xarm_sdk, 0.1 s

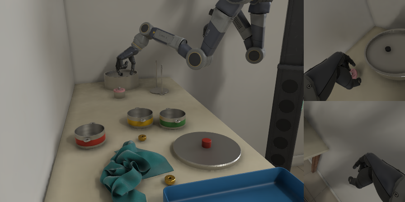R 354 -251 223, 3 -2 -100, 91 -42 4, 17, tips 15 25 124, 15 70 126, 6 43 74, -10 40 66, -21 39 59. L 614 234 110, 3 3 -100, -79 -61 -4, 27, tips 15 -18 124, 15 -76 125, 7 -43 74, -10 -41 64, -21 -38 58. Base. Camera -169 1228 404, 50 -80 -34, -85 -53 -3
right.set_servo_cartesian([353.8, -250.8, 223.1, 177.8, 0.0, 65.1])
right.set_gripper_position(148)
right.move_thumb(14.9, 24.5, 124.3)
right.move_index(14.9, 69.5, 125.7)
right.move_middle(5.8, 42.9, 74.1)
right.move_ring(-9.5, 40.1, 65.8)
right.move_little(-21.2, 38.6, 59.2)
left.set_servo_cartesian([613.9, 234.2, 110.4, -177.7, 0.1, -52.7])
left.set_gripper_position(240)
left.move_thumb(15.0, -17.5, 124.0)
left.move_index(15.5, -75.9, 125.3)
left.move_middle(6.5, -43.4, 73.7)
left.move_ring(-9.9, -41.4, 64.0)
left.move_little(-21.3, -38.5, 57.9)
base.move(0.0, 0.0, 0.0)

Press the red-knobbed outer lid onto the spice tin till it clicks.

right.set_servo_cartesian([353.7, -250.7, 223.2, 177.7, 0.1, 65.1])
right.set_gripper_position(147)
right.move_thumb(15.0, 24.6, 124.3)
right.move_index(14.7, 69.2, 125.6)
right.move_middle(5.7, 43.0, 74.3)
right.move_ring(-9.6, 40.1, 65.3)
right.move_little(-21.1, 38.8, 58.7)
left.set_servo_cartesian([573.4, 271.1, 110.0, -177.9, 0.3, -45.4])
left.move_thumb(15.6, -17.3, 123.9)
left.move_index(15.4, -76.4, 125.3)
left.move_middle(6.5, -43.2, 74.1)
left.move_ring(-9.8, -41.1, 65.2)
left.move_little(-21.3, -38.4, 58.9)
base.move(0.0, 0.1, 0.0)
